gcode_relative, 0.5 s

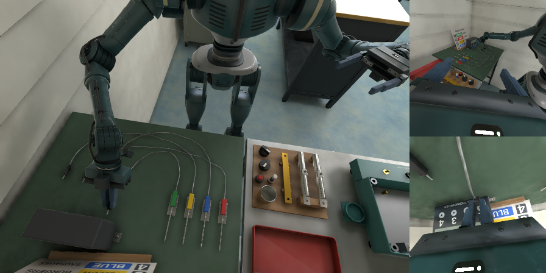R 628 -348 48, 63 -7 -78, 10 99 -1, 11. L 304 332 319, 40 -90 -18, -92 -38 -12, 110. Base. Camera 747 -89 675, -52 2 -86, -5 100 6

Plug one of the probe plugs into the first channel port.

T1 G91 G1 X1.1 Y-0.8 Z-0.1 A0.0 B0.0 C0.0 S0.5
